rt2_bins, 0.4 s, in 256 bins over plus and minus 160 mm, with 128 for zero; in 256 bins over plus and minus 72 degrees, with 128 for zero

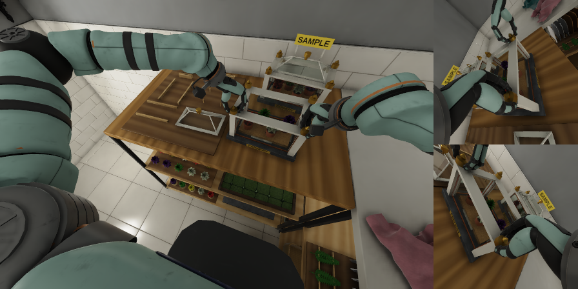R 484 -103 150, 1 -1 -100, 95 31 0, 20, tips 12 25 105, 18 58 106, 3 56 105. L 511 117 150, 0 0 -100, -44 90 0, 20, tips 12 -23 105, 20 -56 105, 5 -54 106. Base. Head 20 47. Camera 156 25 493, 50 24 -83, 34 -94 -6

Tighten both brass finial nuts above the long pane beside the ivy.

0 128 129 128 128 128 121 251 131 151 117 127 113 122 129 120 125 128 129 128 128 128 121 253 130 111 121 127 138 125 127 136 124 128 128 128 128 128
